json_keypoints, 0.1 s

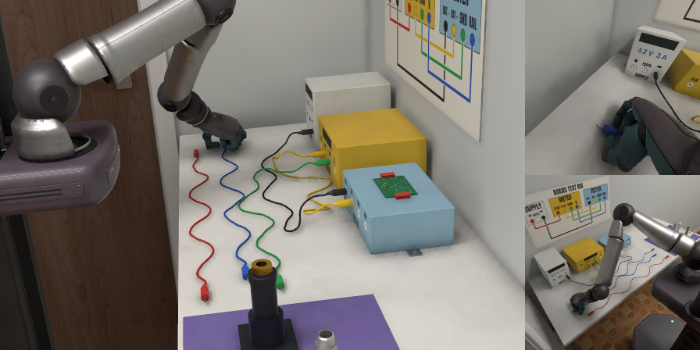R 371 467 -3, -2 43 -90, 100 5 0, 12, tips 17 28 106, 17 66 108, 6 43 74, -10 40 66, -21 40 59. Base. Camera 343 -1234 608, 6 92 -38, 99 -10 -7
{"arm": {"points": [373.7, 416.0, 105.0, 355.0, 466.5, -3.4, 386.5, 468.1, -3.5], "thumb": [17.2, 28.2, 106.3], "index": [17.3, 66.2, 107.8], "middle": [6.2, 43.3, 74.2], "ring": [-9.7, 40.1, 65.8], "little": [-21.1, 39.6, 59.0]}, "base": [0.0, 0.0, 0.000]}

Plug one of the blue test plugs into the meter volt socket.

{"arm": {"points": [373.7, 415.9, 104.1, 357.2, 466.4, -4.3, 384.4, 467.8, -4.4], "thumb": [17.2, 33.2, 106.3], "index": [17.3, 61.2, 107.7], "middle": [6.2, 43.9, 73.9], "ring": [-9.7, 40.0, 65.8], "little": [-20.9, 39.6, 59.1]}, "base": [0.1, 0.1, 0.000]}
